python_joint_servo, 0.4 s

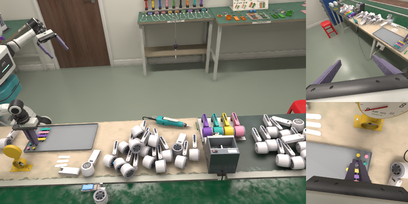R joints 98 77 -97 91 -88 90 -74, 435 -488 782, 0 0 -100, -100 4 0, 13. L joints 108 50 -70 117 89 -78 39, 493 111 1045, 60 -38 -71, -54 -84 0, 128. Torso joints 203. Base. Camera 1134 -1452 1752, -1 79 -61, 100 -4 -6
right.servo_j([1.711, 1.342, -1.699, 1.583, -1.542, 1.579, -1.289])
right.gripper.move(0.013)
left.servo_j([1.883, 0.877, -1.221, 2.043, 1.547, -1.367, 0.680])
left.gripper.move(0.128)
torso.move(0.203)
base.move(0.000, 0.000, 0.000)

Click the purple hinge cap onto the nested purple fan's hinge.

right.servo_j([1.875, 1.292, -1.704, 1.588, -1.487, 1.730, -1.231])
right.gripper.move(0.010)
left.servo_j([1.884, 0.876, -1.220, 2.040, 1.549, -1.368, 0.678])
torso.move(0.202)
